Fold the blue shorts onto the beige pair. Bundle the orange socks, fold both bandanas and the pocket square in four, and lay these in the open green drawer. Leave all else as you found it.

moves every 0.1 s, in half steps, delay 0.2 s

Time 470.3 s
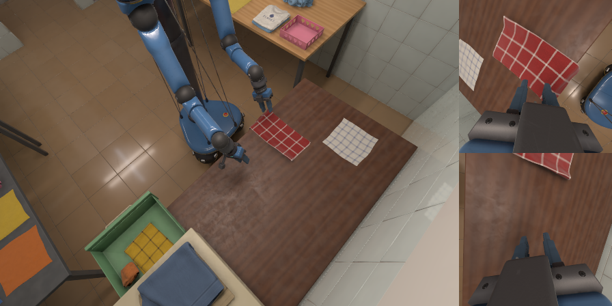C565 R493775365543590495583459462032e425725437 L529775438527589464417541538032e482735532

B501514484
B500508491
hold
hold
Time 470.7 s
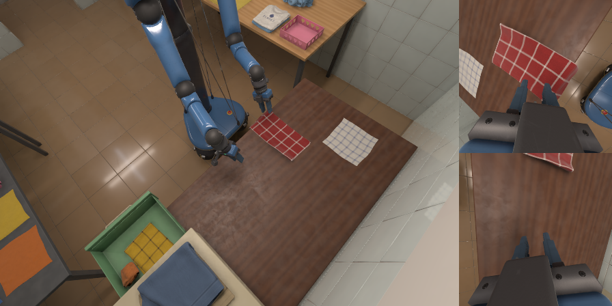C565 R488775367542590492580459457032e425725442 L529775438525589462420541544032e487735534

hold
hold
hold
hold
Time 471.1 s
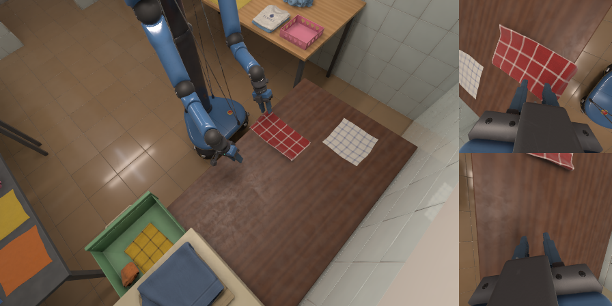C565 R487775366542590493580459456032e425725442 L528775437525589462420541544032e487735533

R501498516498502498530 L501500508498502498530
R500500534496506496500 L497500516498504494500
R502502556493508492500 L496500528495506490500
R503500570491510491500 L496500534493508488500
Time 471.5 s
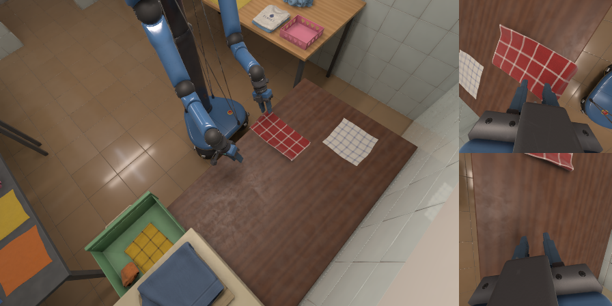C565 R488775369543590491579458456032e423728446 L529775438525589461421542544032e486736536

R503502578491512491500 L497504538493510488500
R505504576489514489500 L499506536493510486500
R507508576489512489500 L498508534493510486500
R505508574489512489500 L496510534493510486500
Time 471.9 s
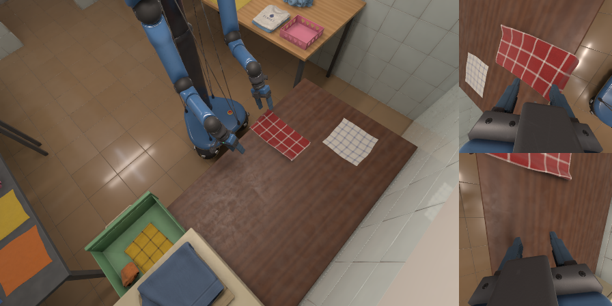C565 R488776384548586481572450452062e416737464 L528776446530584455428551547062e482739547

R505510574489514489500 L496512534493510486500
R505512574489514489500 L494514534493510484500
R507512574489514487500 L494516532493512484500
R507514572489514487500 L494518530491512485500
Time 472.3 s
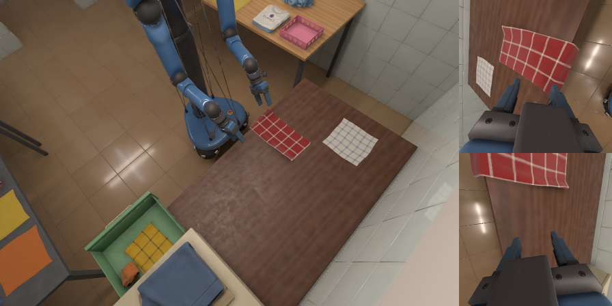C565 R490778400552580469562440450062e406741481 L527778453535578449437560549062e478741559

R509518572487514485500 L494520530489508483500
R509520570483512483500 L494522528486506479500
R509524568481506481500 L494526526482502477500
R510528563479502479500 L494528526480496477500
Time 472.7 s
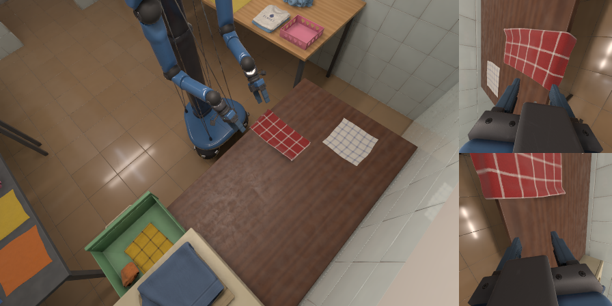C565 R492781416556570456550429451062e394740492 L526782460541569440450571549062e473741571

R510530555479502479500 L494528523483496479500
R507530548483500481500 L497528518485496481500
R507532542485500485500 L497530514485496483500
R509532535485502485500 L497532514485498485500
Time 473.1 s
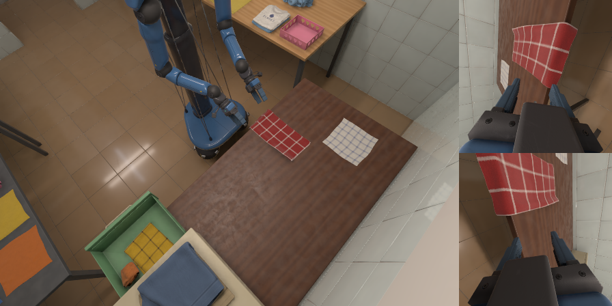C565 R494787429564553444537415462062e384739494 L525788465552553433462584538062e471740579

R509532535485502485500 L497532514487498485500
R506532534485500487500 L497530514487496485500
R506534530485500487500 L497530510487496485500
R506536528487502485500 L497532510487498485500
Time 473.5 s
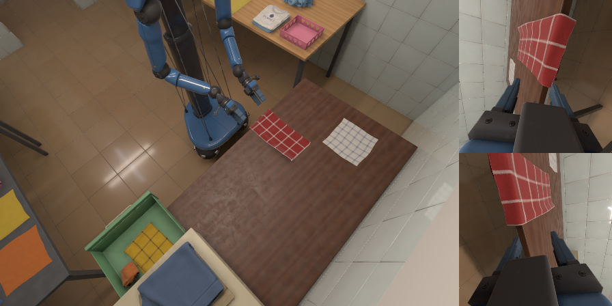C565 R495795438568540439528408472062e384739490 L524796468559540429472592528062e472739580

R508534528487502485500 L497530508487498485500
R508530524487500487500 L496528506487498487500
R505524518491500491500 L496522504489498491500
R503512508496500494500
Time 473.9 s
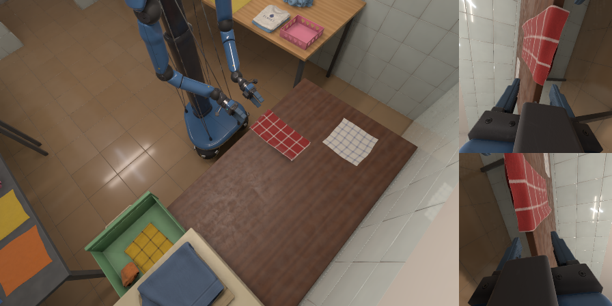C565 R497803444571525435518403482062e392740487 L523803471564526427482597518062e474740576

L498500500500500498500
hold
hold
hold
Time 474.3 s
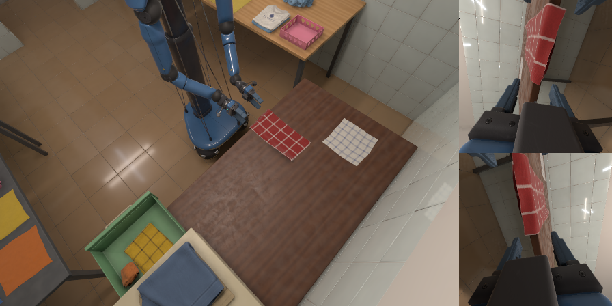C565 R497805446572521434515402485062e394741487 L523805471565521427485598515062e474740574

hold
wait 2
R504504496498500498500 L504504496498500498500
R507508489496500496500 L507506489496500496500
R513514485494500494500 L511508481491500493500
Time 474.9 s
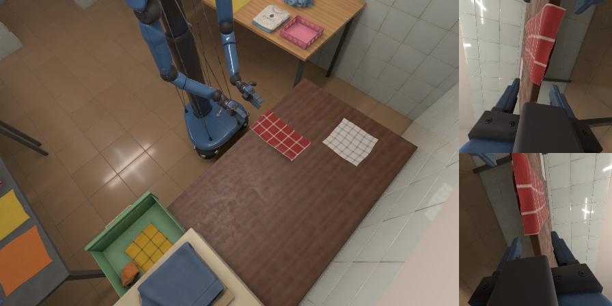C565 R497805446572521434515402486062e395741487 L523805471565521427485598515062e474740573

R519520483493500492500 L514512477491500491500
R521520481491500491500 L514512473491500491500
R521518481491500493500 L514512475491500493500
R521510481496500494500 L516508475494500496500
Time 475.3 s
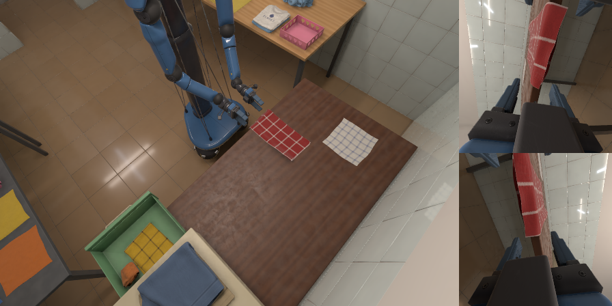C565 R500809442573513433509401490062e407741486 L525807467566513426491599509062e476741562

R523504478 L520502477498500498500
R522502474 L522498476
R524500476 L523498478
R521500481 L519500483
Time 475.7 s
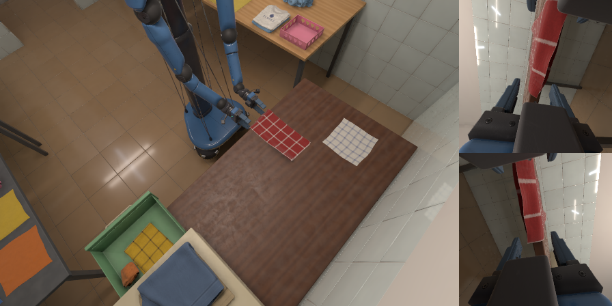C565 R505811437574509433506400494062e419739484 L529809461566508425494600506062e479740551

R515500485 L515500487
L508500493
hold
hold
